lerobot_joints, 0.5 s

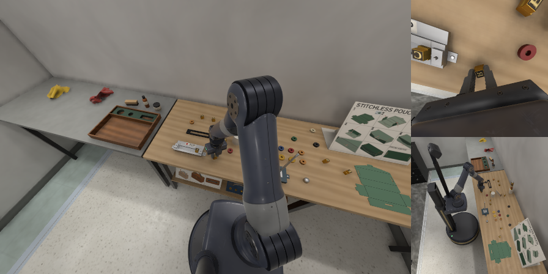R joints -31 48 98 0 34 -3, 414 213 29, 0 0 -100, 56 -83 0, 22. Torso joints 528. Base. Camera 13 172 745, 58 14 -80, 24 -97 0
{"j1.pos": -30.9, "j2.pos": 48.0, "j3.pos": 98.3, "j4.pos": 0.2, "j5.pos": 33.6, "j6.pos": -3.4, "grip.pos": 20, "t1.pos": 528.3, "forward.pos": 0.0, "left.pos": 0.0, "turn_left.pos": 0.0}

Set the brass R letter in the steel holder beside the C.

{"j1.pos": -32.1, "j2.pos": 42.8, "j3.pos": 97.2, "j4.pos": 0.1, "j5.pos": 40.0, "j6.pos": -6.8, "grip.pos": 0, "t1.pos": 528.3, "forward.pos": 0.0, "left.pos": -0.1, "turn_left.pos": 0.0}
